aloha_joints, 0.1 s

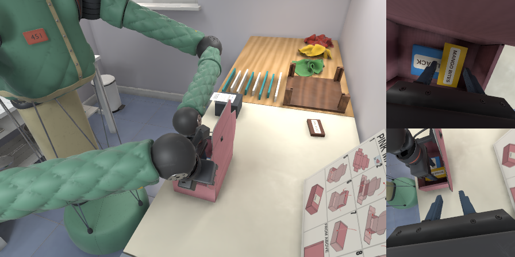R joints 69 36 -74 88 99 -71 -61, 847 -61 203, -9 54 -84, 96 26 6, 40. L joints 61 33 -82 103 54 -86 84, 746 68 54, 17 5 -98, 27 -96 0, 64. Torso joints 783. Base. Camera 1113 -410 699, -50 62 -61, 80 59 -6
[1.057, 0.581, -1.424, 1.795, 0.937, -1.506, 1.472, 0.58, 1.204, 0.623, -1.296, 1.537, 1.722, -1.247, -1.058, 0.36, 0.783, 0.000, 0.000, 0.000]

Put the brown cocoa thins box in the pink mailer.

[1.084, 0.610, -1.395, 1.854, 0.979, -1.551, 1.458, 0.61, 1.205, 0.624, -1.296, 1.538, 1.721, -1.247, -1.057, 0.36, 0.783, 0.000, 0.000, 0.000]
